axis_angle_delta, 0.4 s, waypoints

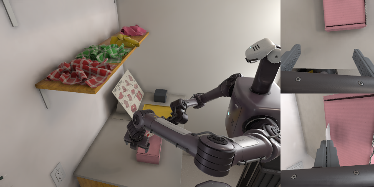R 541 -22 139, 76 1 -65, -65 -2 -76, 0. L 595 171 211, 13 -35 -93, -97 13 -19, 100. Base. Camera 403 752 911, 22 -82 -53, -97 -23 -5

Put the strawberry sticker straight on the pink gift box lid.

right position: 0.6 -0.1 -1.5; gripper: 0.0
left position: 0.0 0.0 0.0; rotation: 0.59 -0.80 0.08 0.1
base: 0.0 0.0 0.0
